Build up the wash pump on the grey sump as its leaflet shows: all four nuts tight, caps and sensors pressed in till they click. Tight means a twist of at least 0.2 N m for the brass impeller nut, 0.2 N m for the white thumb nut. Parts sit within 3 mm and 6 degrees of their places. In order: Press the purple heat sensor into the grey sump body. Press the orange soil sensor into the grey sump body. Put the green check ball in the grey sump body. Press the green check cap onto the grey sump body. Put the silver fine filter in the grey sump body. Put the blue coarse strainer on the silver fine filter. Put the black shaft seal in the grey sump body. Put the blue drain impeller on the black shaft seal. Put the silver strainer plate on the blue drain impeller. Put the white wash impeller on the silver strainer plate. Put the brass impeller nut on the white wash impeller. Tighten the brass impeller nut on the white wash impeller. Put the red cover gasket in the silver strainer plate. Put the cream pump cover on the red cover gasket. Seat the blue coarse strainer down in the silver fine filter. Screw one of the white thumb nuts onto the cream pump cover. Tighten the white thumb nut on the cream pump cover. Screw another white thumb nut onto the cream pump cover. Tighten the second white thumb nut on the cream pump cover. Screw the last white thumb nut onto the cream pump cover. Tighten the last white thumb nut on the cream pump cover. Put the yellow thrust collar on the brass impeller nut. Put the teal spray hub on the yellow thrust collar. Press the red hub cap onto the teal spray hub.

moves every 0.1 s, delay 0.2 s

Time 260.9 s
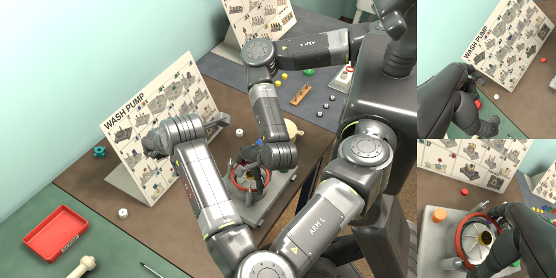C547 R534754453502600504458497591096t515484621i521608623m504608624r488604621l472602604e541689502 L481697417500600500549500413041t515492617i515415618m506457574r490460566l479461559e524667328

R501500501
hold
hold
hold
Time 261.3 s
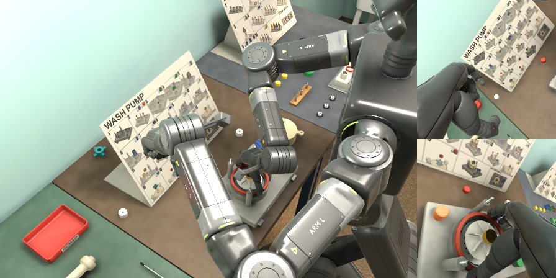C547 R534756453501600504458497591096t515484621i521608623m504608624r488604621l472602604e541690502 L482697417500600500549500413041t515492617i515415618m506457574r490460566l479461559e524667328

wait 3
R502500501500500501500
R502501502500500503500
R502502502
hold
R501501501
R501502500
